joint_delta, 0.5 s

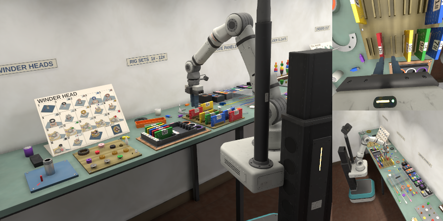R joints -21 20 109 1 52 93, 509 177 86, -1 1 -100, -95 -30 0, 21. Torso joints 383. Base. Camera -875 728 509, 93 -25 -28, -29 -95 -8

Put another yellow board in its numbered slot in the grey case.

R622567397496536381500
